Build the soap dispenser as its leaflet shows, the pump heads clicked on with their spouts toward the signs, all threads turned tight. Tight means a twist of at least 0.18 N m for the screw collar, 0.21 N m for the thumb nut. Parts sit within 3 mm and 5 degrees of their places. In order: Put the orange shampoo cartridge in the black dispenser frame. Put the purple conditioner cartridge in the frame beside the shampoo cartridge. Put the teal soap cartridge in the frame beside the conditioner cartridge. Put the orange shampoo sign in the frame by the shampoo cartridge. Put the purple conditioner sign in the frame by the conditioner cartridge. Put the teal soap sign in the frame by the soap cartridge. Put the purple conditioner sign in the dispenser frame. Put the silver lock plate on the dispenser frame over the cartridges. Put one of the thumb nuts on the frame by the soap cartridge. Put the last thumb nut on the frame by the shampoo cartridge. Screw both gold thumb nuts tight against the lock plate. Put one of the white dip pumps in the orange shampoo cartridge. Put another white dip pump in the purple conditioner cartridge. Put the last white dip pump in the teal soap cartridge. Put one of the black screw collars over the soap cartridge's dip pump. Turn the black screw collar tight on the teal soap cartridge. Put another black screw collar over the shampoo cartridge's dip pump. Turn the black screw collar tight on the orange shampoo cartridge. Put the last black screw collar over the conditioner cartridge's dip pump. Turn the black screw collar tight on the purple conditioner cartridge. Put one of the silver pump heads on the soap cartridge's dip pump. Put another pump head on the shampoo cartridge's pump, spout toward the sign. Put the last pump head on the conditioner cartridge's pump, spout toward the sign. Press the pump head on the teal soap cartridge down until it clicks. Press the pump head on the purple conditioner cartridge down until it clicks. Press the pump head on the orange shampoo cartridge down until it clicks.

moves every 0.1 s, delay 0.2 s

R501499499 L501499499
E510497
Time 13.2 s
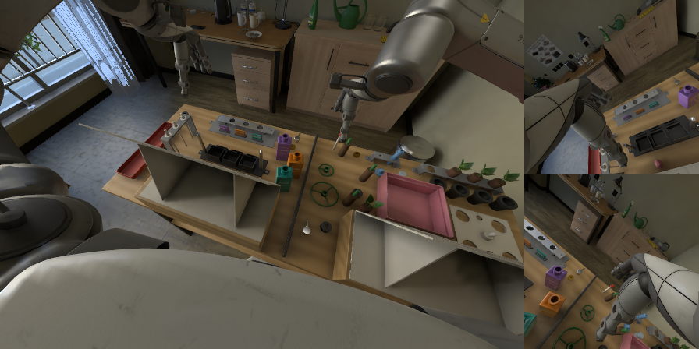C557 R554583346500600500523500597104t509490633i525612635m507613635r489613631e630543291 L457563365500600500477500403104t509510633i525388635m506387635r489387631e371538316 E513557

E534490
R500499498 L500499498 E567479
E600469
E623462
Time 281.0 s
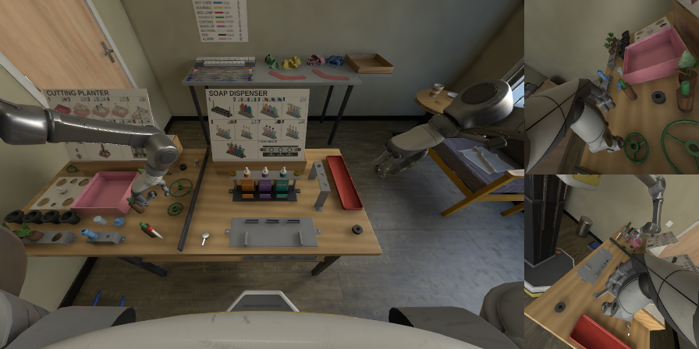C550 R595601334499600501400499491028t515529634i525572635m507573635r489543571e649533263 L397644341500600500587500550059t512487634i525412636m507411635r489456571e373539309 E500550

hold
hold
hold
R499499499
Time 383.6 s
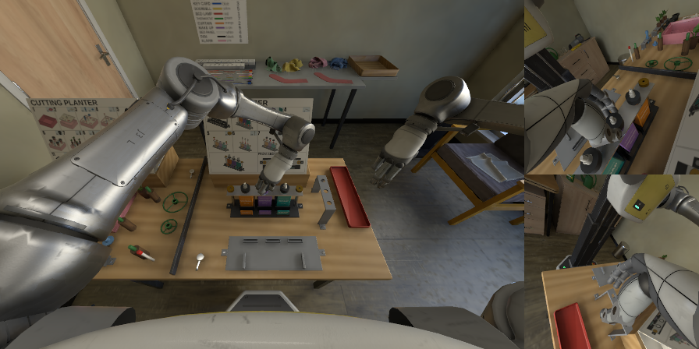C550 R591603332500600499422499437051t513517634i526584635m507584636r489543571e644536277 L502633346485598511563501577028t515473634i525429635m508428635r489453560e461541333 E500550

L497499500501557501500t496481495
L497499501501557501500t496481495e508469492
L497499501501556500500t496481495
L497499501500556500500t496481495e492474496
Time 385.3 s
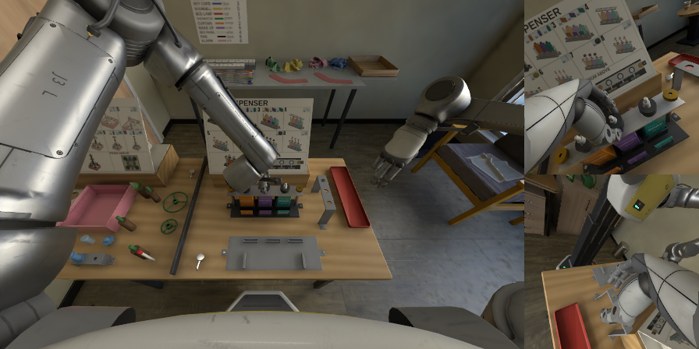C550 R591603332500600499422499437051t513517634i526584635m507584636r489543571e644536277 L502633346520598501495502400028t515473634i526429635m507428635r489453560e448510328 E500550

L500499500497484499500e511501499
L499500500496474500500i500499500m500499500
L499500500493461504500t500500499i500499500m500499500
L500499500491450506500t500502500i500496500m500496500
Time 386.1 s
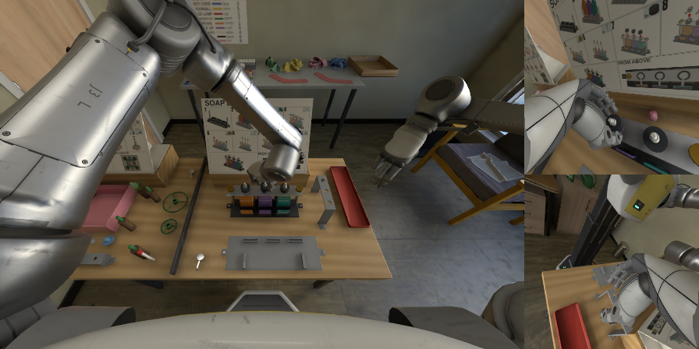C550 R591603332500600499422499437051t513517634i526584635m507584636r489543571e643536277 L502633347511599501576493435039t514478634i526424635m507423635r489454562e460514328 E500550

L500500497497444505500m499500500r500501505
L499499498499444503500r500502504e500531506
L499499498499443501500t500499500
L499500498499443500500
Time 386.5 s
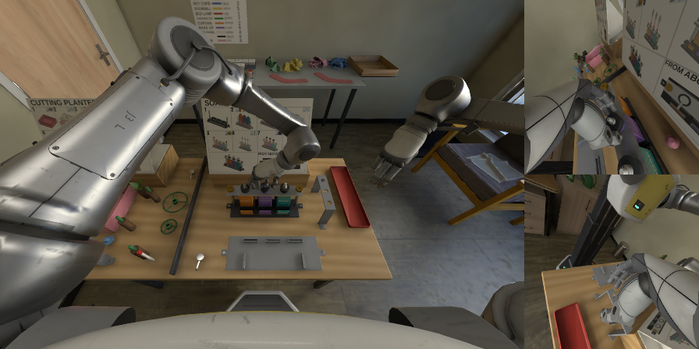C550 R591603332500600499422499437051t513517634i526584635m507584636r489543571e643536277 L502633346501600500599499513040t514478634i526422635m507421636r489455569e464528330 E500550

L498500499499444500500r500500501
L498500499500443500500
L498500498500443499500e462514506
Re499502503 L498499498500443499500
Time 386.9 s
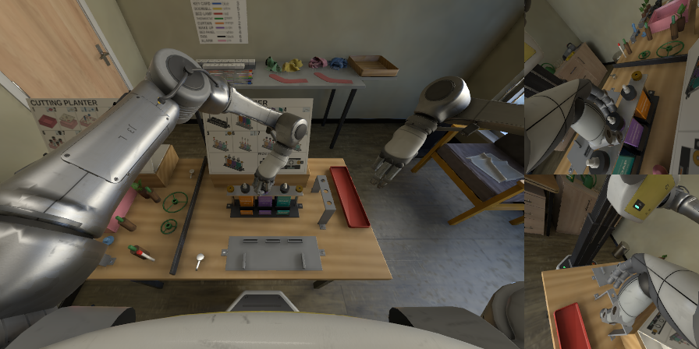C550 R591603331500600499422499437051t513517634i526584635m507584636r489543571e644536276 L502633346500600500557500582039t514477634i526422635m506421636r489457571e457538333 E500550

L498499499500443499500e451504501
L499500498500443499500
L499498499500443499500
L498499498499446498500
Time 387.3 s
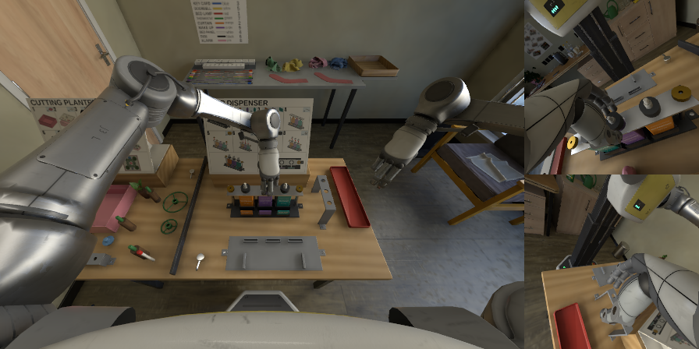C550 R591603331500600499422499437051t513517634i526584635m507584636r489543571e644536276 L502633346499600501476499597039t514477634i526422635m506421636r489456571e438541335 E500550

L498498499500457498500
L499498499500470499500
L500499499500484499500
hold
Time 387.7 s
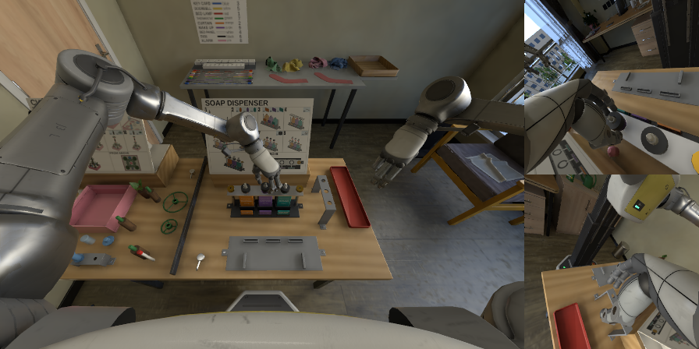C550 R591603331500600499422499437051t513517634i526584635m507584636r489543571e644536276 L502633346499600500419499559039t514477634i526422635m506421636r489456571e419538333 E500550

L499499499500499499500
hold
Lt500498500i500502500m500503500
L499500498500502500500t501495500i500505500m500505500
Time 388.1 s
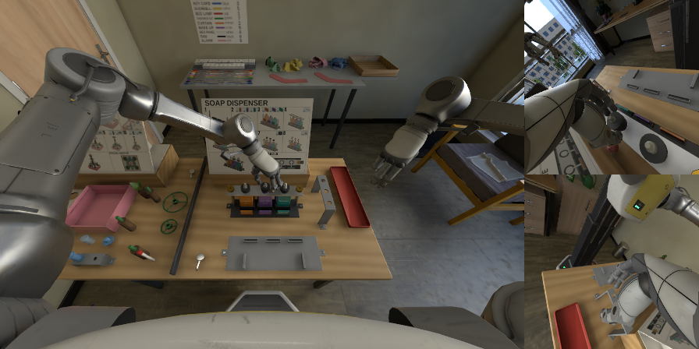C550 R591603332500600499422499437051t513517634i526584635m507584636r489543571e644536276 L502633346500600500414500551039t514477634i526422635m506421636r489456571e416537332 E500550

L499500498500503500500i500505500m500505500
L499499499500504500500t501496500i500505500m500505500
L499499499500505500500t500499500i500501500m500501500
L499499499500511500500t500492498i499504499m500503498r500500499
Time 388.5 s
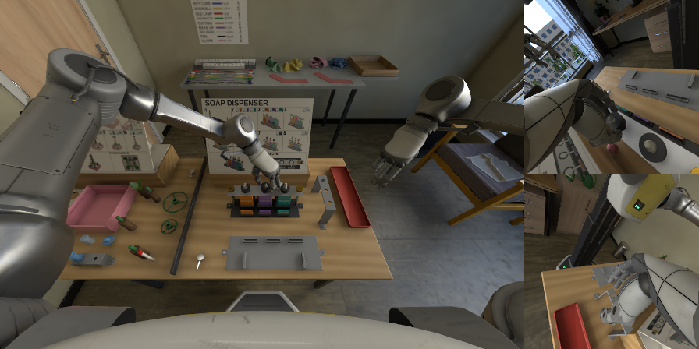C550 R591603332500600499422499437051t513517634i526584635m507584636r489543571e644536276 L502633346500600500415500553031t515474634i526426636m506426636r489456571e416538332 E500550

L499499499500521500500t501485496i499507498m500506497r500500497
L499500499500537500500t501482495i499509497m500508497
L499500499500550500500t501483496r500500497e548509508
L500499498500556501500t501483496i498510498m500509498r500500497
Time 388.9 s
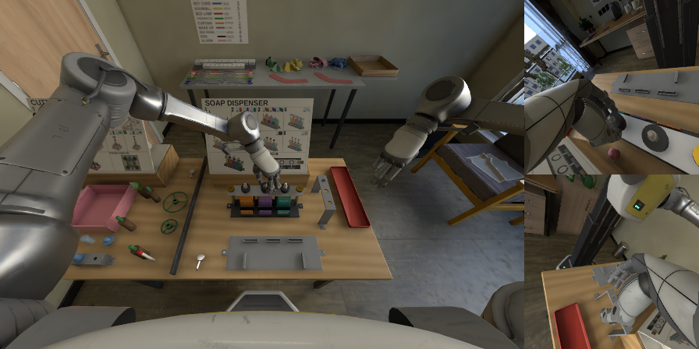C550 R591603332500600499422499437051t513517634i526584635m507584636r489543571e644536277 L502633346500600500431500572028t515472634i526427635m506427635r489456570e420539333 E500550

L499499498500558501500t501483496i498510498r500500497
L499499498500558501500t501483496r500500497
L498499498501558501500t501483495m500508497r500499497
L498499499501558501500t501482495r500499497e547489494
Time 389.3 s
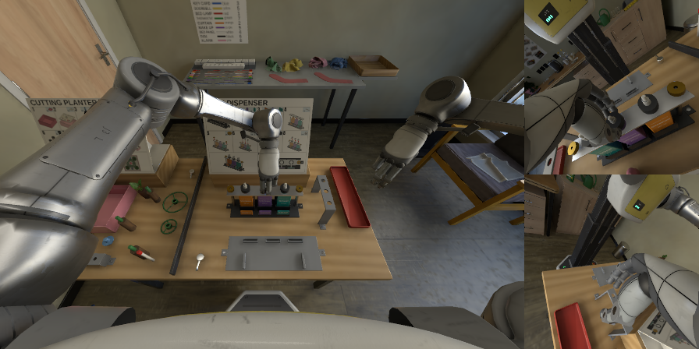C550 R591603331500600499422499437051t513517634i526584635m507584636r489543571e644536276 L502633346501600499506501600028t515472634i526427635m507428635r489456566e440542335 E500550

L498499499500558501500t501482495r500499497
L498499499501558501500t501482495r500499497
L498499500501557501500t501482495
L498499500501557501500t501482495r500499499e523475491
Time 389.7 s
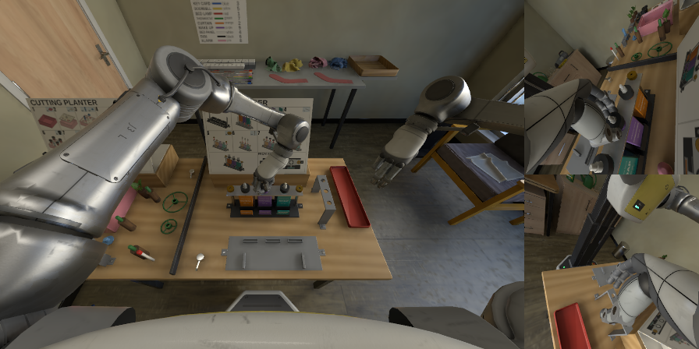C550 R591603331500600499422499437051t513517634i526584635m507584636r489543571e643536277 L501633346501600499580500560028t515472634i526427635m507428635r489455562e457537333 E500550

L498499500501557501500t501482495r500499499
L498499500501556501500t501482495
L498499500500556501500t501482495e499478495
L498499501500557500500t501482495e487483499
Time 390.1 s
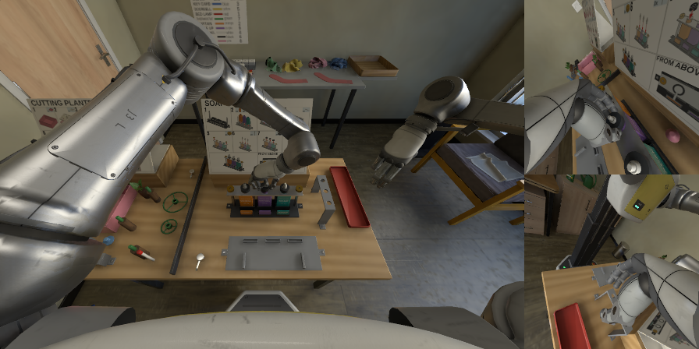C550 R591603332500600499422499437051t513517634i526584635m507584636r489543571e643536277 L501633346500600500598500479028t515472634i525428635m507428635r489454560e466526330 E500550

L499499501501557500500t501482495m500507498
L499499500501557500500t501482495i499508498
L499499500501553500500t501481495m500506498
L499499500500543500500t501481495
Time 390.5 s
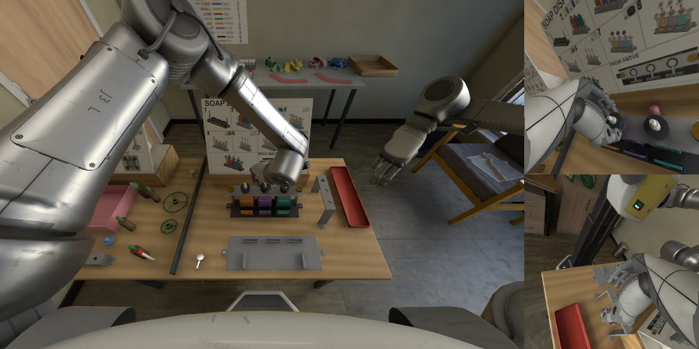C550 R591603332500600499422499437051t513517634i526584635m507584636r489543571e644536277 L501634346500600500548500412028t515473634i525428635m507429635r489454560e462517328 E500550

L499499499500530499500t501481495
L499499499500515499500t501481495
Lt500481495
Lt500481495
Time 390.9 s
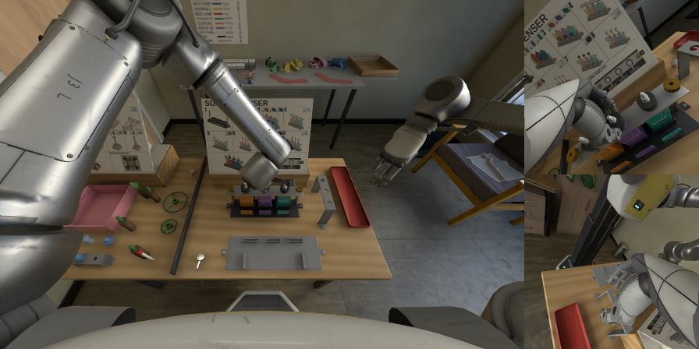C550 R591603332500600499422499437051t513517634i526584635m507584636r489543571e644536277 L502634346500600500492500400028t515472634i526428635m507429635r489454560e455510328 E500550

Lt500481495
Lt500481495
Lt500482496
L499499500501498500500t500491498i500504499m500503499
L499499500501496500500t500501500i500499500m500500501
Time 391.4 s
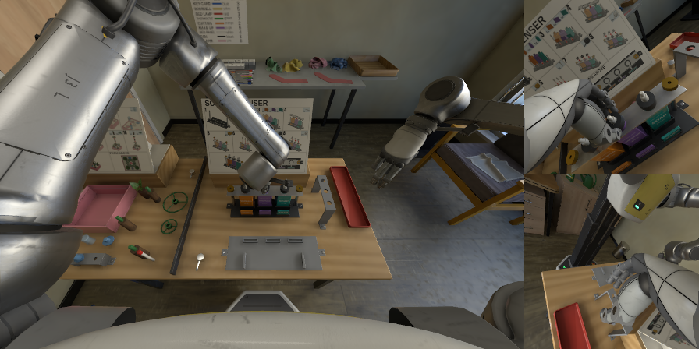C550 R591603332500600499422499437051t513517634i526584635m507584636r489543571e644536277 L502634346500600500492500400028t515472634i526428635m507428635r489454560e454510328 E500550

L499499500500489500500m500499500
L499499499500480500500m500499500
L499500499500467500500t500499500i500499500m500499499
L499500499500454500500t500501500i500498500m500498500e521518502
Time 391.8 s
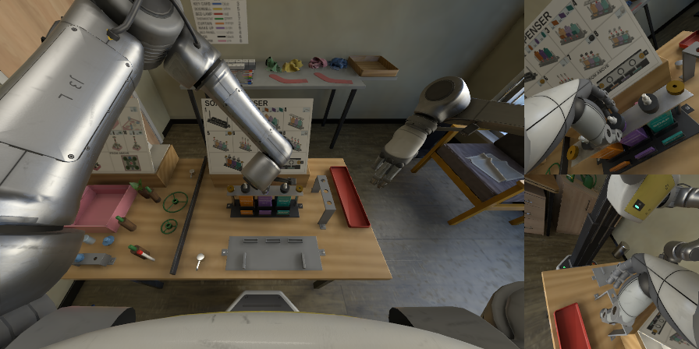C550 R591603332500600499422499437051t513517634i526584635m507584636r489543571e644536277 L502633346500600500504500400031t514475634i526427636m507428636r489454560e455511328 E500550

L500500499500446500500t500503500i500495500m500495500
L500499499500443500500t500503499i500496500m500496500
L499500498500443500500
L498500498500443500500t500500499i500499500m500498500r500501503
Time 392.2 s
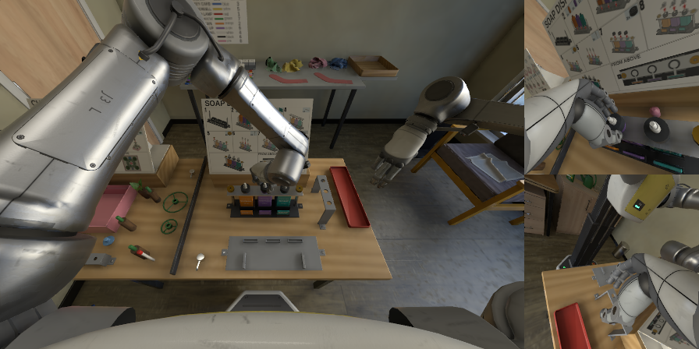C550 R591603332500600499422499437051t513517634i526584635m507584636r489543571e644536277 L502634346500600500567500426037t514477634i526424636m507424635r489454560e462517329 E500550

L498500498500443500500t500499500r500502506
L499500499499443500500r500503507
L499500499499444500500t500499501r500502507
L499500499500444499500r500501505e486527506
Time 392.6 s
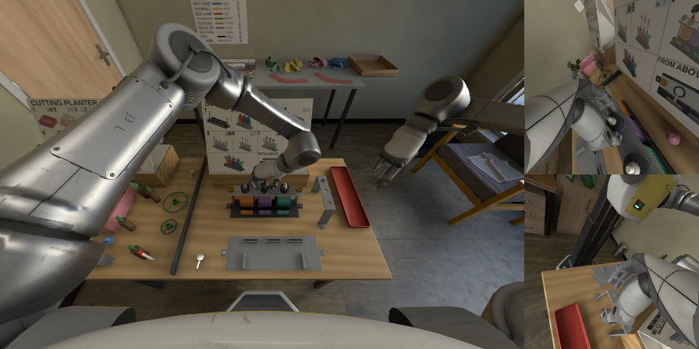C550 R591603332500600499422499437051t513517634i526584635m507584636r489543571e644536277 L501633346499600500600501501040t514478633i526422636m507422635r489455564e463530331 E500550

L499500499500444499500r500500504
L498499499500443499500
L498500498500443500500
L498500499500443500500
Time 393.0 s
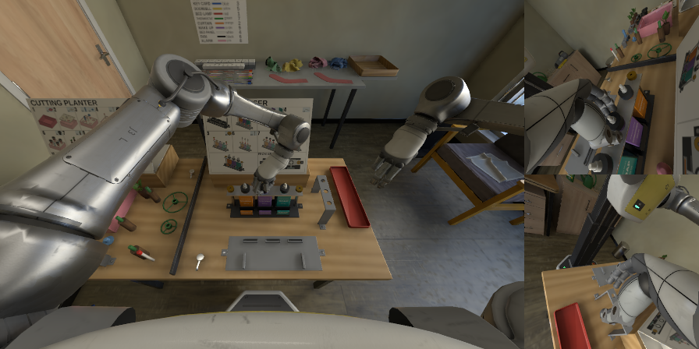C550 R591603331500600499422499437051t513517634i526584635m507584636r489543571e644536276 L502633346500600500566501575039t514477634i526422636m507422635r489457571e457540333 E500550

L498500499500443499500e453508502
L498499499501443499500
L498499499500443499500
L498499499500443498500
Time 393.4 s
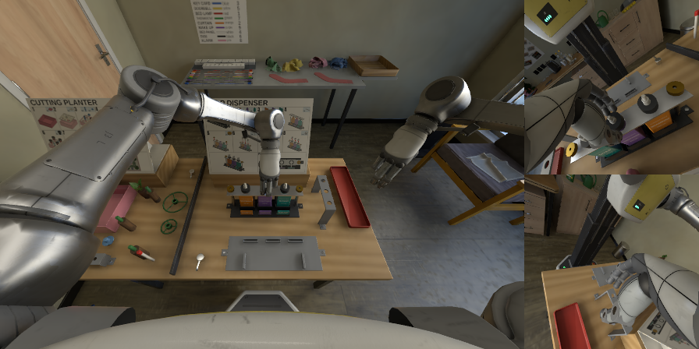C550 R591603331500600499422499437051t513517634i526584635m507584636r489543571e644536276 L502633346499600500487500599039t514477634i526422636m507422635r489457571e440545335 E500550

L498499499500450498500
L499499499501463498500
L500499499501478499500
L499499498500491499500
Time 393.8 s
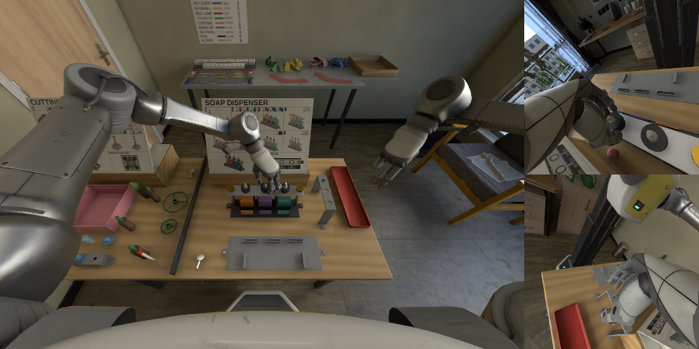C550 R591603331500600499422499437051t513517634i526584635m507584636r489543571e644536276 L502633346500600499422500562039t514477634i526422636m507422635r489457571e418543333 E500550

hold
hold
L499499499
hold
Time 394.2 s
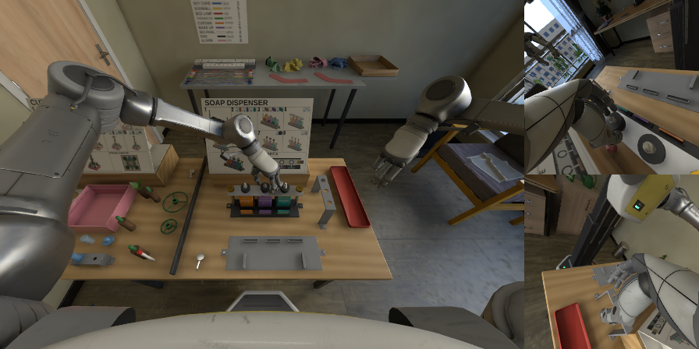C550 R591603332500600499422499437051t513517634i526584635m507584636r489543571e644536276 L502633346500600499414501551039t514477634i526422636m507422635r489457571e413542331 E500550

Lt500498500i500503500m500502500
L499500499501501500500t501495500i500506500m500505500
L499500499501503500500t501495500
L499499499500504500500t501495500i500506500m500505500
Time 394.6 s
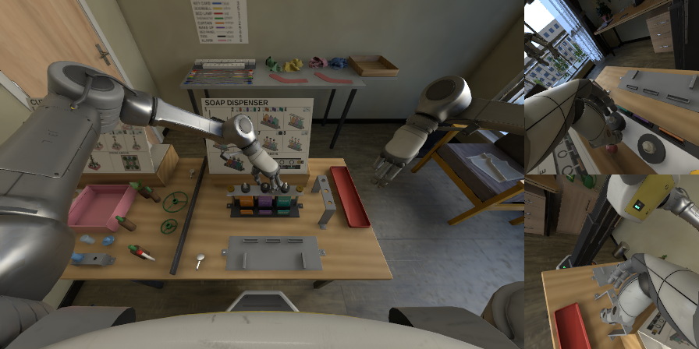C550 R591603332500600499422499437051t513517634i526584635m507584636r489543571e644536276 L502633346501600499414501551037t514476634i526423636m507422635r489457571e413542331 E500550

L499499499500505500500t500499500i500502500m501500500
L499499499500511500500t501492498i499505499m500503499r500500499
L499499499500521500500t501485496i498508498m500505498r500500497
L499499499501537500500t502481495i498510497m499508497
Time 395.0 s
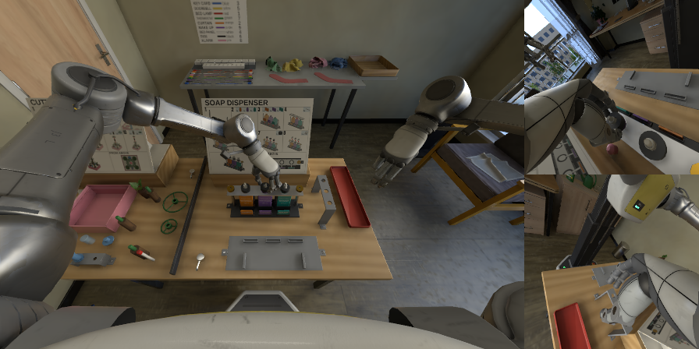C550 R591603332500600499422499437051t513517634i526584635m507584636r489543571e644536276 L502633346500600500418500558031t515473635i526427636m507426635r489457571e414543332 E500550

Re499501503 L500499499501550500500t501483495r500500497e549506509
L500499499500557500500t501482495i499512497m500509497r500500497
L500499499500558501500t501482495r500500497
L499499499501558501500t501482495r500499497
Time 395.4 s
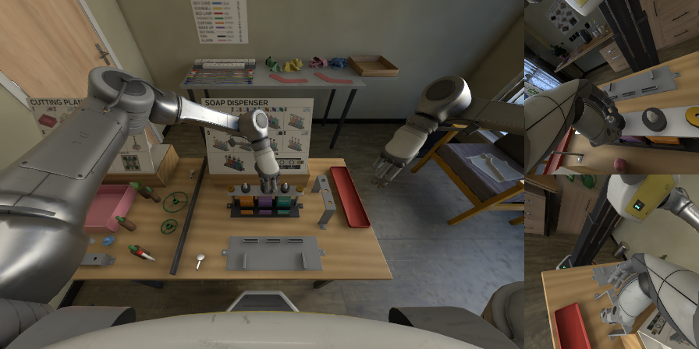C550 R591603331500600499422499437051t513517634i526584635m507584636r489543571e644536276 L502634346502600500464500593028t515471634i525427636m506427635r489457568e426546334 E500550

L499499499502557501500t501482495r500499497
L499499499501557501500t501482495i498511497r500499497
L499499499501558501500t501482495r500499497e542483494
L499499500501558501500t501482495
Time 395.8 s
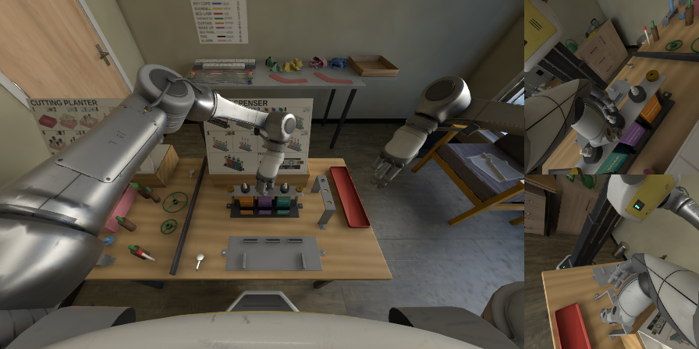C550 R591603331500600499422499437051t513517634i526584635m507584636r489543571e644536276 L502634346502600500547499588028t515471634i526427636m507428635r489456564e447545335 E500550

L499499500501558501500t501482495r500499498
L499499500501558501500t501482495r500499499
L498499501501558500500t501482495r500498499
L499499501501558500500t501482495
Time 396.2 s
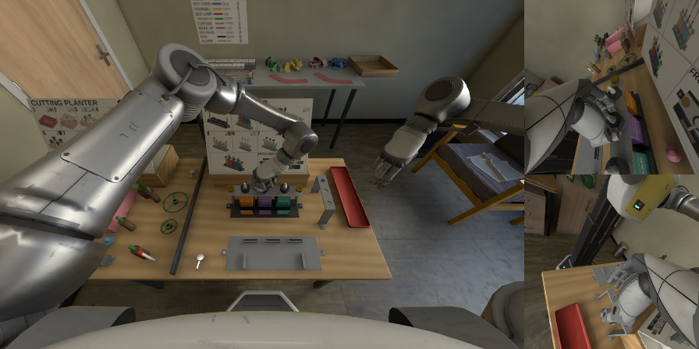C550 R591603332500600499422499437051t513517634i526584635m507584636r489543571e644536277 L502634346501600499597500523028t515471634i526427636m507428635r489455561e460536333 E500550

L499498501501558500500t501481495m500508498e504470493
L499498501501558500500t501481495
L499499501501558500500t501481495m500507498
L500499501500557500500t501481495
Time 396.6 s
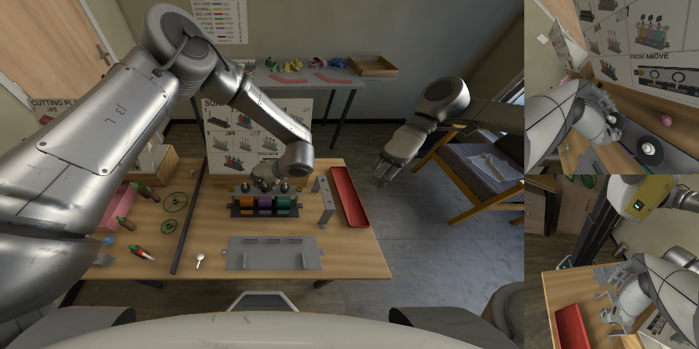C550 R591603332500600499422499437051t513517634i526584635m507584636r489543571e644536277 L502634346500600499581500441028t515472634i526428635m507428635r489453560e463524330 E500550

L500498501500554500500t501481495
L500498500500544499500t501480495i499509498
L500498500500531499500t501480495e487488498
L500499500500516499500t501480495
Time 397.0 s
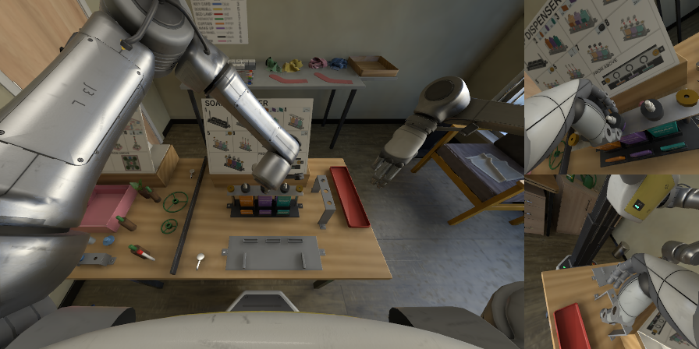C550 R591603332500600499422499437051t513517634i526584635m507584636r489543571e644536277 L502634347499600499513499401028t515473634i526429635m507429635r489453560e458514329 E500550

Lt501480495
Lt501480495
Lt501480495
L499499499500500500500t501480495
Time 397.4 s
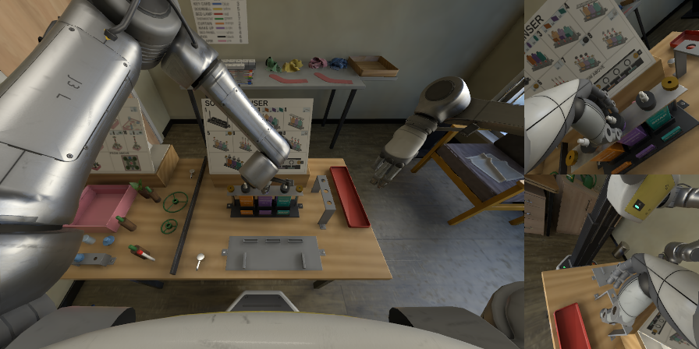C550 R591603332500600499422499437051t513517634i526584635m507584636r489543571e644536277 L502634346499600499492499400028t515473634i526429636m507429635r489453560e454511328 E500550

Lt501480495
Lt501479494
Lt501480494
L499499499t501480495
Lt501480495
Lt501480495
Lt501480495
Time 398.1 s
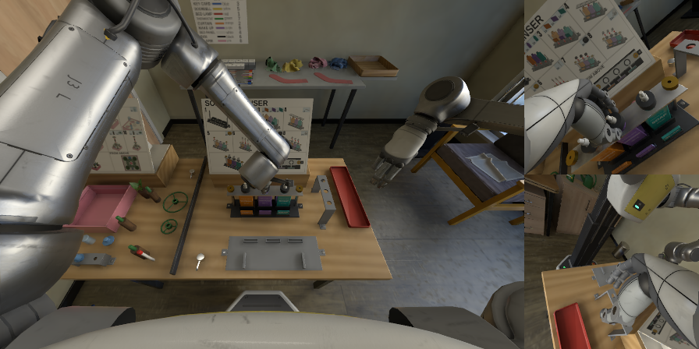C550 R591603332500600499422499437051t513517634i526584635m507584636r489543571e644536277 L502634346499600499492499400028t515473634i526429636m507429635r489453560e454511328 E500550

Lt501482495i499508497m500505498
L499499499500498500500t500492498i499504499m500502499
L500499500501496500500t500501500i499500500m500500501
L500499500501489499500i500499500m500499500
L500499499500479499500
L499499500500465500500t500499500i500499500m500499499
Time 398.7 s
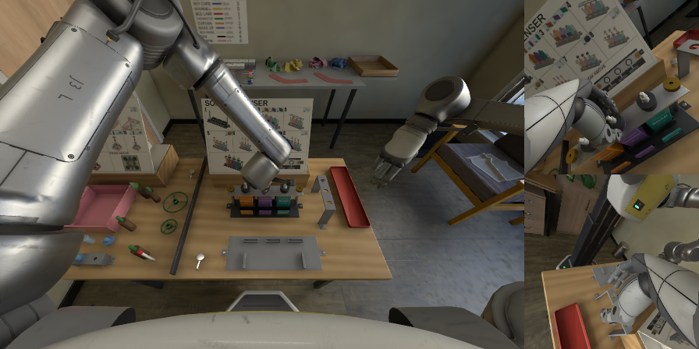C550 R591603332500600499422499437051t513517634i526584635m507584636r489543571e644536277 L502634346499600500497500400030t514475634i526428636m507428635r489453560e455511328 E500550

L499499500500452500500t500500499i500498500m500498500
L499499499500445500500t499504499i500494500m500495500r500501502
L499500498500443500500i500494500m500495500r500502505e516527504
L499500498500442500500t500502500m500496500r500501506
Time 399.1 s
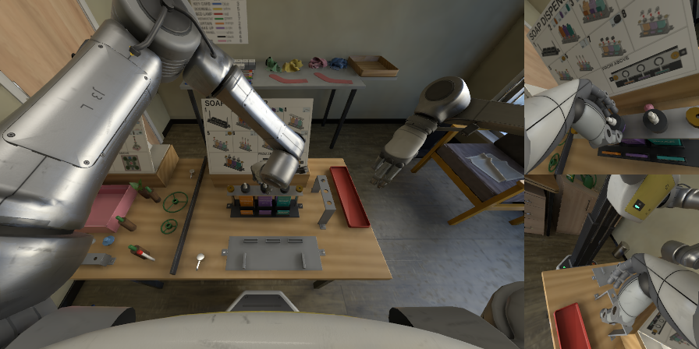C550 R591603332500600499422499437051t513517634i526584635m507584636r489543571e644536277 L502634347500600500551500414034t514476634i526426636m507426635r489453560e459516329 E500550

L499500498499442500500t500499500r500501506
L498500498499443500500r500501505
L498500498500443500500t500498500r500502504
L499500498500443500500r500501503
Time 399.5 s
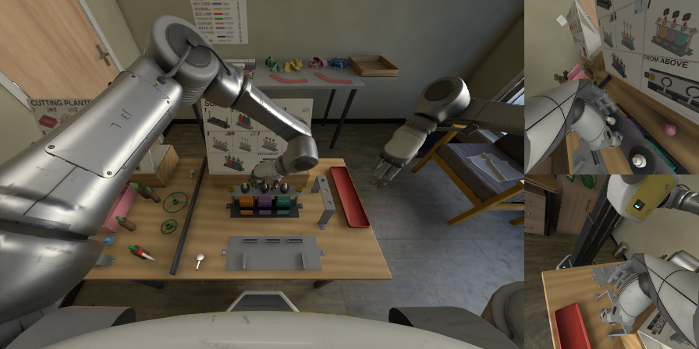C550 R591603332500600499422499437051t513517634i526584635m507584636r489543571e643536277 L502634346500600499598499482041t514479634i526421636m507422635r489455567e463527331 E500550

L499500498500443499500r500501502e485528506
L499500499500444499500
L498499499500443499500
L498499499499443499500
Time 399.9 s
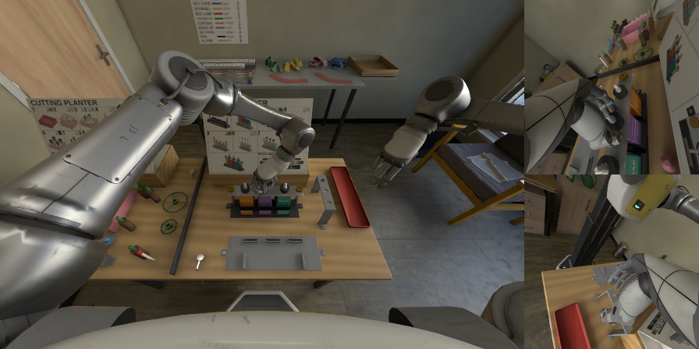C550 R591603332500600499422499437051t513517634i526584635m507584636r489543571e644536276 L502634346500600500578499562040t514477634i526421636m507422635r489456571e459539333 E500550

L498500499500443499500e459512503
L498500499500443499500
L499499499500443499500
L499499498500443499500
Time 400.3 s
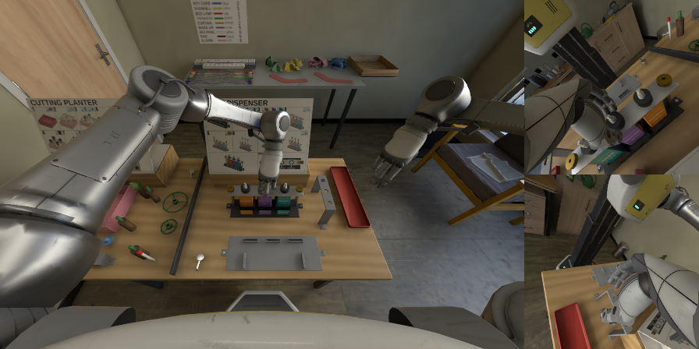C550 R591603331500600499422499437051t513517634i526584635m507584636r489543571e644536276 L502634346500600501506499600040t514477634i526421636m507422635r489457571e444545335 E500550

L499499499500443499500
Re499503503 L498499499500451498500e458493492
L498499499500464498500
L499499499500479499500
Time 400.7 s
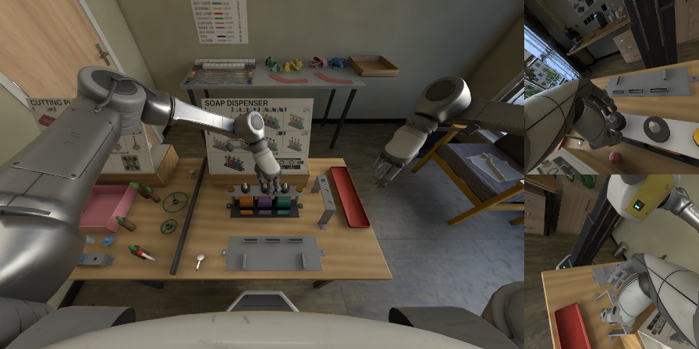C550 R591603331500600499422499437051t513517634i526584635m507584636r489543571e644536276 L502634346499600501430499572039t514477634i526421636m507422635r489457571e422545333 E500550

L500499498500492499500
hold
hold
L498499499501501500500i500501500
